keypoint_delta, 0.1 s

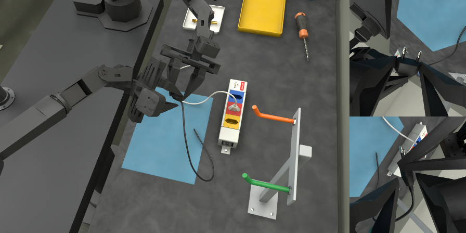R -16 625 397, 76 64 11, 43 -63 65, 26. L -12 636 420, -34 53 -78, 89 44 -9, 34. Camera 789, -3 87 49, 100 3 0

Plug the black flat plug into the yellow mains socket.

R500500500498501500498502500 L500500500491496500509505499
